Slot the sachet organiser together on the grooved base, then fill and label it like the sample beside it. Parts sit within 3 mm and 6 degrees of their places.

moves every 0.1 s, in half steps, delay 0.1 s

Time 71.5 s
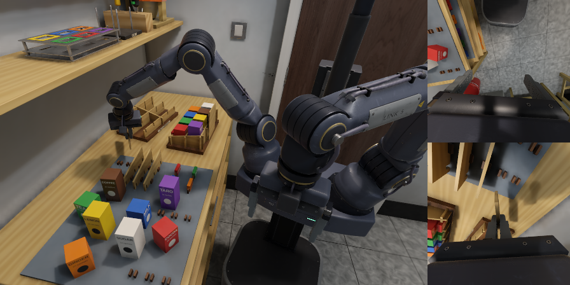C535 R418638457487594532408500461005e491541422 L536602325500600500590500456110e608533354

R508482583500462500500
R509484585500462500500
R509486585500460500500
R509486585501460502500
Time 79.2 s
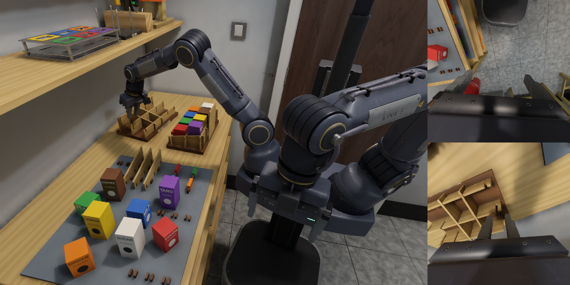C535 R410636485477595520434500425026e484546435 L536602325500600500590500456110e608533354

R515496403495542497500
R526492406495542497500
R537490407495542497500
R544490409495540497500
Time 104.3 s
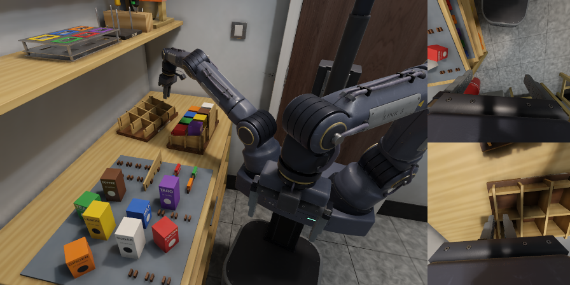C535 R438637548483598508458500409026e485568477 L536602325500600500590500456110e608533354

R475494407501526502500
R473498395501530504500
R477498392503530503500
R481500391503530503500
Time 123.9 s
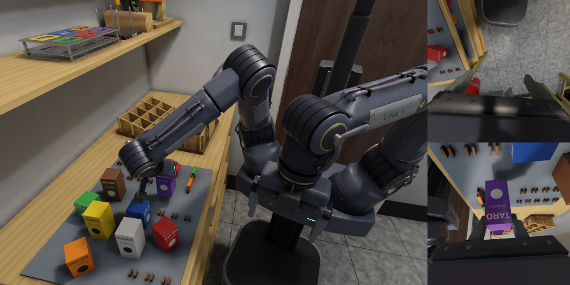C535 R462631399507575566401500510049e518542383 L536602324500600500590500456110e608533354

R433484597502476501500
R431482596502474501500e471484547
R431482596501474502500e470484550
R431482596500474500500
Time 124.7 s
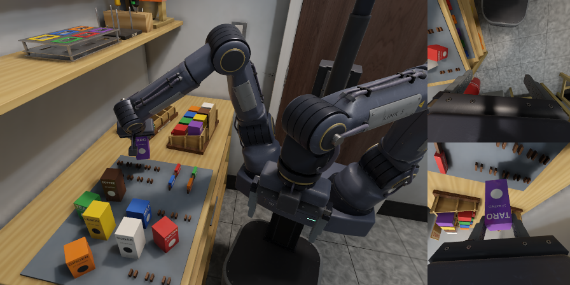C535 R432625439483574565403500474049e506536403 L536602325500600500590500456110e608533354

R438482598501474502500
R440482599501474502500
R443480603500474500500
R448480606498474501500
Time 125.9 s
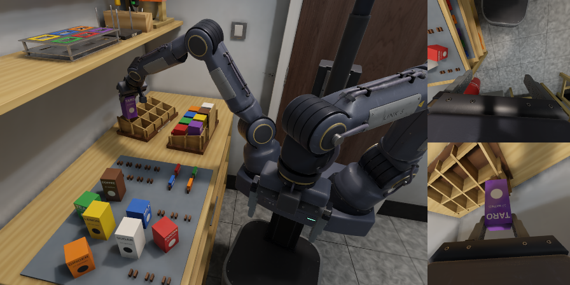C535 R405618504452575546430500428049e493540440 L536602325500600500590500456110e608533354

R517494614500474500500e493522572
R527494613501474502500e500522577
R535494613501472502500
R543492611501472502500
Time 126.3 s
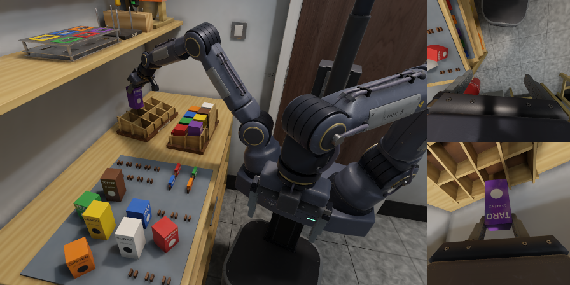C535 R409617527444575537445500417049e492545455 L536602325500600500590500456110e608533354

R547494603501474502500
R550498590502478499500
R545502575502482499500
R532512549500488500500
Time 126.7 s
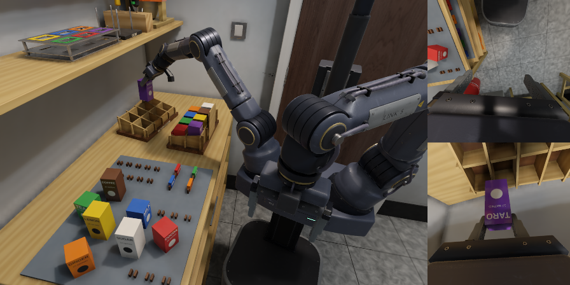C535 R418617549438574526462500408049e494551470 L536602325500600500590500456110e608533354

R518522526501494502500
R507518509
R504508501
hold
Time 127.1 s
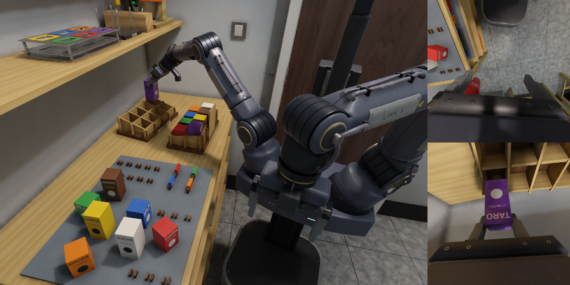C535 R420620552437574524464500407049e495553473 L536602325500600500590500456110e608533354

hold
hold
hold
R504518501
R506542500
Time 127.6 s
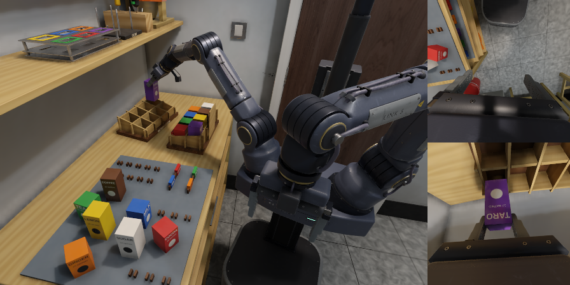C535 R420620552437574524464500407049e495554474 L536602325500600500590500456110e608533354

R506560500
R504562499
R502556499
R502546499
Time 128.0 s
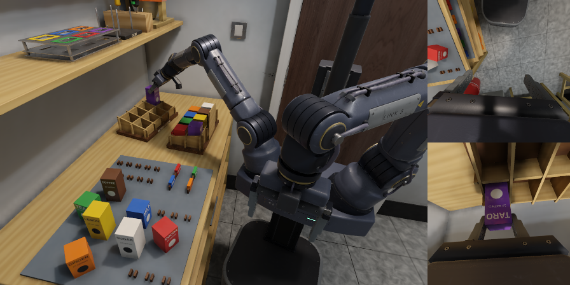C535 R421634552437574524464500407049e494557477 L536602325500600500590500456110e608533354

R504532499
R504522499
R502512499
hold
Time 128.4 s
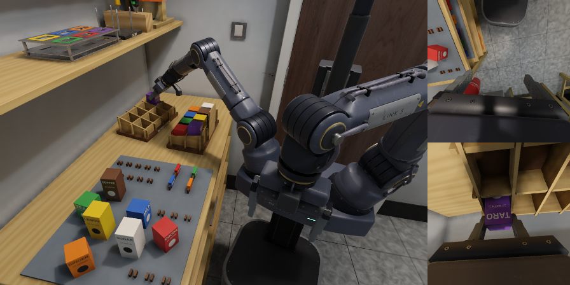C535 R421640552437574524464500407049e493559479 L536602325500600500590500456110e608533354

R502500499499500498500
hold
hold
R504500499500500500510
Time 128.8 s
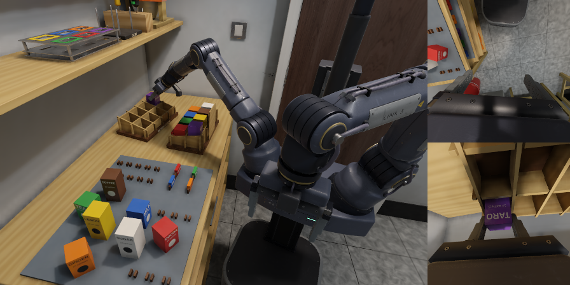C535 R421640552437574524464500407049e493560479 L536602325500600500590500456110e608533354

R502500499500500500507
hold
hold
R502492499
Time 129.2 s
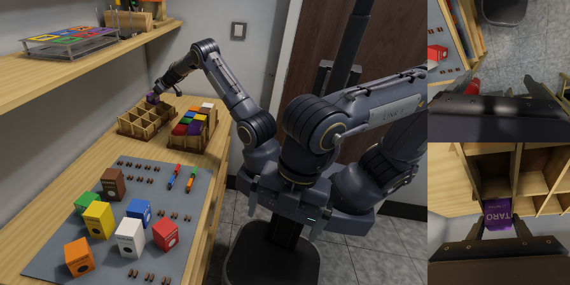C535 R421640552437574524464500407056e493560479 L536602325500600500590500456110e608533354

R502472499
R501450498500498500500
R499440490500496500500
R496444476500494500507
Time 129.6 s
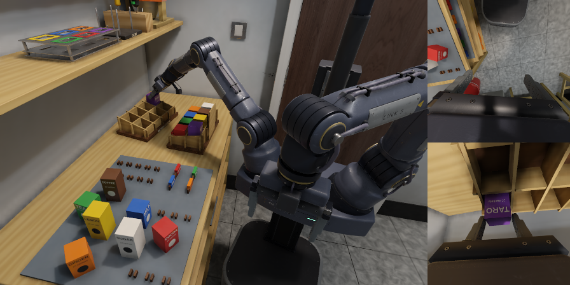C535 R421634552437574524465500406056e494556476 L536602325500600500590500456110e608533354

R488464447500486500500
R480484420500478500500
R474496399500472500500
R474500391500470500500
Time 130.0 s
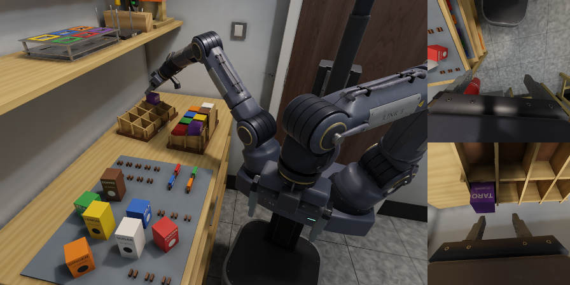C535 R417628539435574516476500403063e496550470 L536602325500600500590500456110e608533354

R475500385500470500500
R478500384498470501500
R480498381498468501500
R483498384500468500500
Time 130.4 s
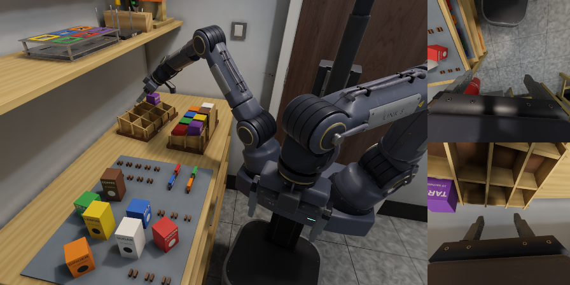C535 R412628516433574502497500400063e498545463 L536602325500600500590500456110e608533354

R484500382500468500500
R487500383500468500500
R488500381498468501500
R491498382498470501500
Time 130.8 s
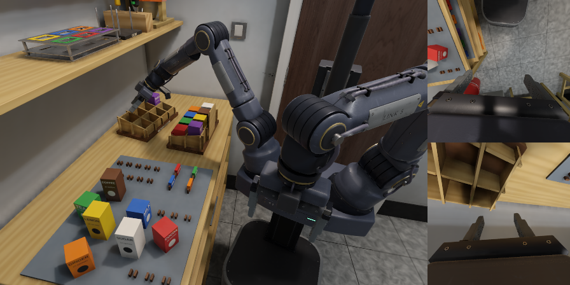C535 R409628491434574487520501402063e499541458 L536602325500600500590500456110e608533354

R494500381500468500500
R496498381500468500500
R499500382500468500500
R501498382499468498500
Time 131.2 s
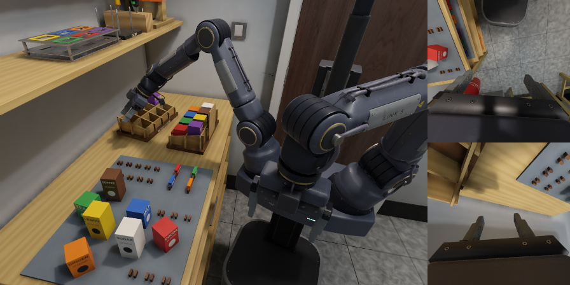C535 R407628466439574473541500409063e500539454 L536602325500600500590500456110e608533354

R503498383500470500500
R506498384498470501500
R508500384498470501500
R509500383500468500500
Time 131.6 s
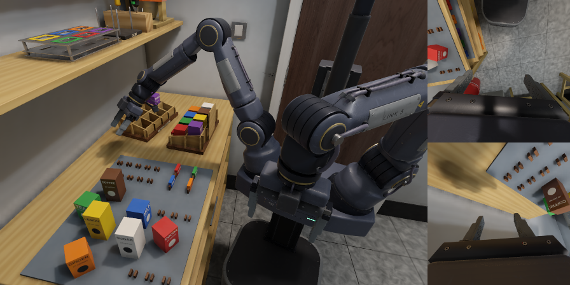C535 R408629442446574460560500420063e500538451 L536602325500600500590500456110e608533354

R513498382500468500500
R514498386500470500500
R516498386500470500500e485508498
R519500387500468500500
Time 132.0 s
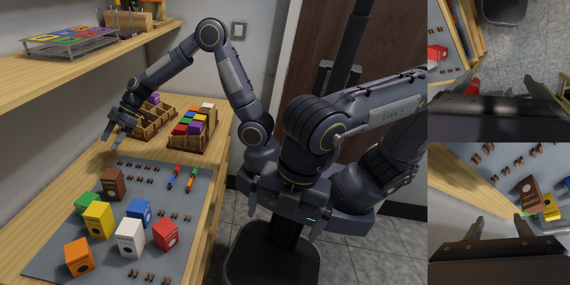C535 R410629417457574449576500435063e498539449 L536602325500600500590500456110e608533354

R521498386498468501500
R523498386498470501500
R525498387500470500500
R527498387500470500500
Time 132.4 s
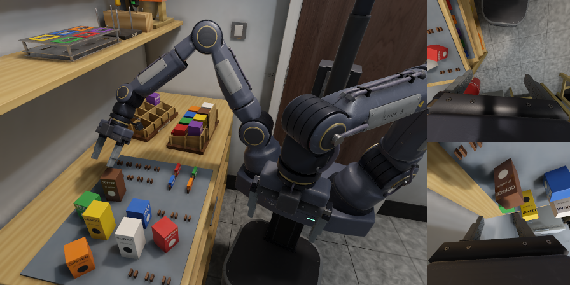C535 R415629391471574440590500457063e493541446 L536602325500600500590500456110e608533354

R529498388500468500500
R531498392500470500500
R530500405500474500500
R526504422500478500500
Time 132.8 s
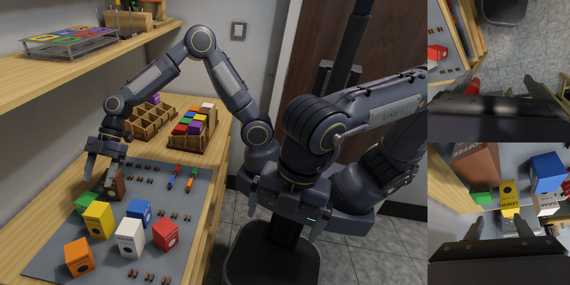C535 R420629370483575436597500475063e487545441 L536602325500600500590500456110e608533354

R518512445498484501500
R512518468498490501500
R505512488
hold
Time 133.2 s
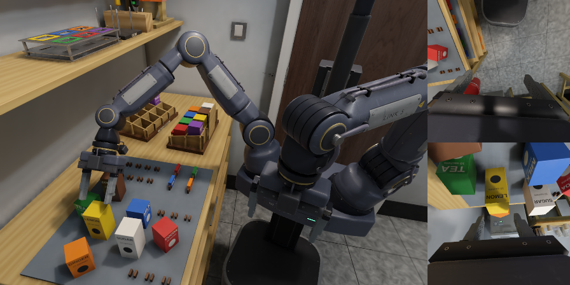C535 R423632360490574434599500485063e483548438 L536602325500600500590500456110e608533354

hold
R502516501
R501534502
R501538502
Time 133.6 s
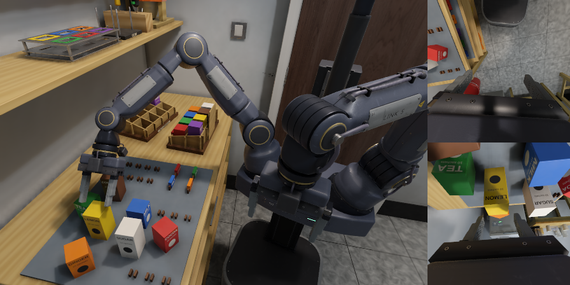C535 R423635360490574434599500485063e481550439 L536602325500600500590500456110e608533354

R501530502501500502496
R502516501
R502508501
hold
